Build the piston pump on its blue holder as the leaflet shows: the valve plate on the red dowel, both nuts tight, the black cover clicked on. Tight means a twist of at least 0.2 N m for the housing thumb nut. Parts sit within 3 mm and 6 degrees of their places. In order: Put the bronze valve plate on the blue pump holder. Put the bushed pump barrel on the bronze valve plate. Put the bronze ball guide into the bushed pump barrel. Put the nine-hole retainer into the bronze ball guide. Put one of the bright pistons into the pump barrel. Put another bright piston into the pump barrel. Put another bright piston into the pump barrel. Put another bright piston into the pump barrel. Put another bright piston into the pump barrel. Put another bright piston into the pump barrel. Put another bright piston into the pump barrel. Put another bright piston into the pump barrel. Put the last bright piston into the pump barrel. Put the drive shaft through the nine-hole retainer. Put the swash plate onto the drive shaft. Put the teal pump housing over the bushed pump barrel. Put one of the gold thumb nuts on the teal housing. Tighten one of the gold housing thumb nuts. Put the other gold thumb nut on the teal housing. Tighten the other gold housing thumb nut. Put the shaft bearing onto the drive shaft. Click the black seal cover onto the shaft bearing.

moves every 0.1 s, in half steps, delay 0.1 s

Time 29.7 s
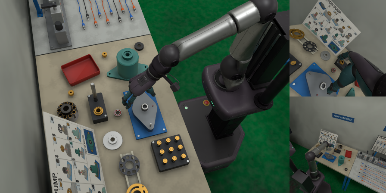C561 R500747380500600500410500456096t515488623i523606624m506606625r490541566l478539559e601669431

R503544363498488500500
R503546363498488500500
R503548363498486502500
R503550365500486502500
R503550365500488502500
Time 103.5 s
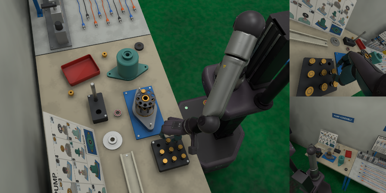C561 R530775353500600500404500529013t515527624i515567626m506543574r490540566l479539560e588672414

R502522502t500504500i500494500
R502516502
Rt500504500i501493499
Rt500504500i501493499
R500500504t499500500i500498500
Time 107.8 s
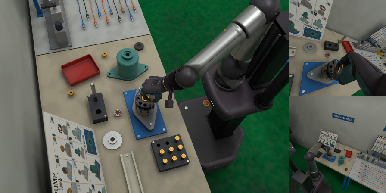C561 R510754387501600501406501533006t516531624i516559625m506545563r490543556l478541551e602669430

R502518502
hold
hold
hold
R500500502t501509498i501493498
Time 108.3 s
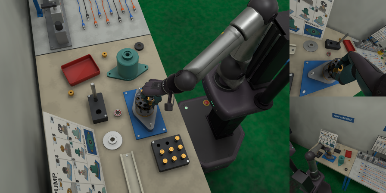C561 R511759387501600501405501533006t516531624i516559625m506545563r490543556l478541551e601669430

R500502502t500503499i500498499
Rt500499500i500501500
Rt500496500i500503500
Rt500496500i500503500
hold
Rt500499500i500504500m500499504r500498503l501498502
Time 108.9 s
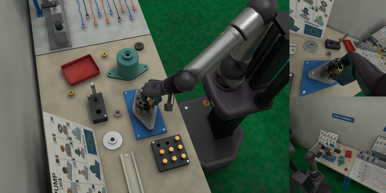C561 R510759387501600501405501533011t516528624i516562625m506545563r490543556l478541551e601669429

Ri499503500r500498506l501498505
R502490502i499503500m500498505r500499505l501498505
R502476502t499500500m500500506r500500503
R509462493498498500500r500500502l500500502
R524456478498494500500m500501504r500500502l500500502
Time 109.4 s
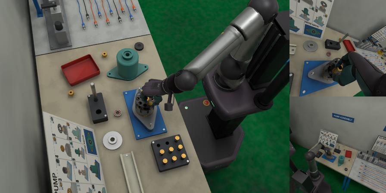C561 R511758387501600501405501533013t516526624i515567625m507543569r490541561l479539556e601669430

R548468453500488500500r500500502
R570492429500480500500m500500502r500500502l500500502
R586518413500474500500r500500502
R592540407500472500500r500500502
R590556409500470502500
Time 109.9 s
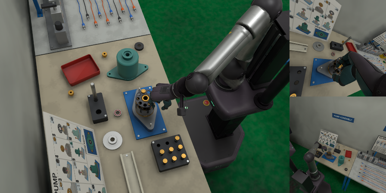C561 R520754377501600500403501523014t515526624i515567625m507543574r490541565l478539559e605669432

R586568411500470500500
R575574425498474500500
R561574440498478500500
R542566460498484500500
R526552477
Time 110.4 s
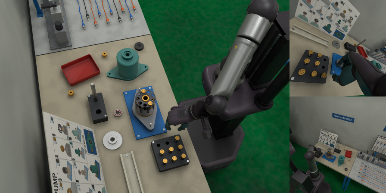C561 R536767359500600501400500504014t515526624i515567625m507543574r490541566l478539559e600669428

R513534489
R506518497
hold
hold
hold
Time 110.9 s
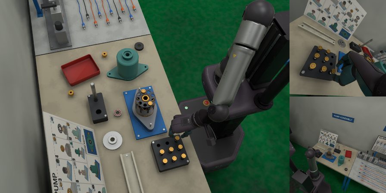C561 R540774356500600500400500500014t515526624i515567625m507543574r490541566l478539559e596669424

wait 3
R500508502
R500518504
R500524504
R500522504t500504500i500495500
R500514504
R500508504i500495500
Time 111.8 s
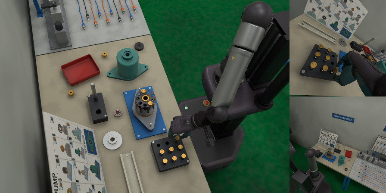C561 R540778356500600500400500500013t515527624i515566625m507543574r490541566l478539559e595670422

Rt500503500i501495500
Ri501495500
Rt500499500i500498500
Rt500503499i500496498
Rt501508498i501492497m500500497r500500497l501501498
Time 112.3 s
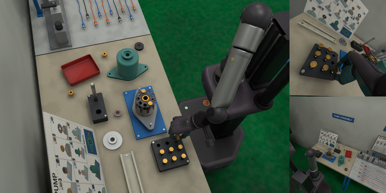C561 R540779356500600500400500500007t515530624i516560626m507543574r490541566l478539559e594670421

Rt501512497i501490497
R502490502m500500497r500500497l501501497
R502476502i502490497m500500497r500500497
R500454502m500500497l500500498
R500432504m500500497r500500497l500500498
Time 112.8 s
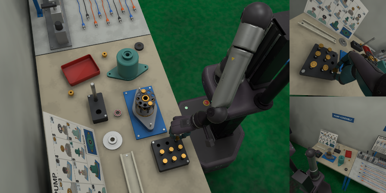C561 R540778356500600500400500500005t515531624i516559625m507544570r490541562l479540556e595670422

R493414511500502500500m500500497l500500498
R482402522500506500500m500500497r500501497l500501498
R466398539500510500500
R449398555500516500500t502511497m500500497r500501498l500501498
R436404568500518500500
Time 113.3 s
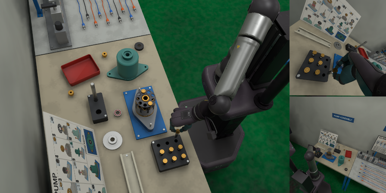C561 R537761359500600500400500503005t515531624i516559625m507544566r490541558l478541553e603669430

R427412577500520500500m500501498r500501498l500501498
R422422584500520500500
R418430590500522500500
R414440593500522500500
R413448595500522500500
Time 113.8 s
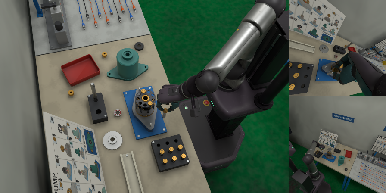C561 R522743374500600500401500517006t515531624i516559625m507545563r490542556l478542551e609669435

R411460597500520500500
R411476597500520500500
R420500588500516502500
R436526570500512502500
R458540548500508502500
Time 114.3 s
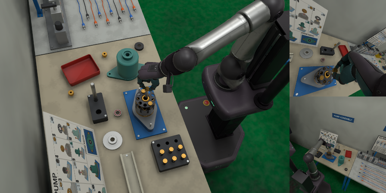C561 R504736393501600500405501531006t515531624i516559625m507545563r490542556l478542551e606669433

R478542526
R491530511
hold
hold
hold
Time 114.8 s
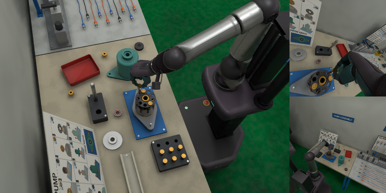C561 R499744399500600500406500534006t515531624i516559625m507545563r490542556l478542551e603669431

hold
R502498502
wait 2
R502506504
R502512504
R502520504
R502526504
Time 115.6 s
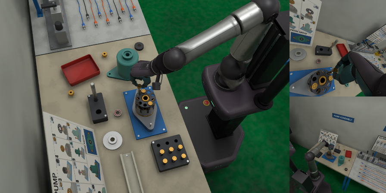C561 R499744399500600500406500534006t515531624i516559625m507545563r490542556l478542551e603669431

R502536502
R502544502
R500548502
R500548502
R500540502
